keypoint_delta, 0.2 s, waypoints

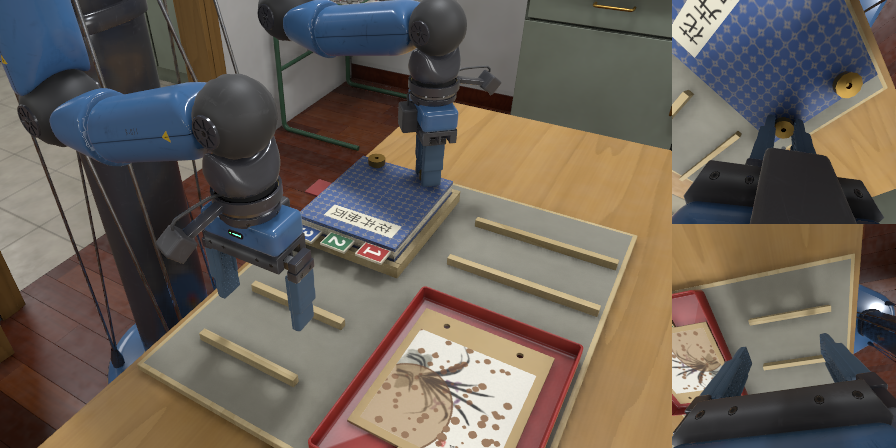R -97 466 490, 1 100 0, -85 1 53, 93. L 122 493 787, 0 100 0, -13 0 99, 25. Base. Camera 558, -2 60 80, 100 4 0

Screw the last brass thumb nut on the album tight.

R500500500500500500500500500 L500500500498500519501501481 B500500500
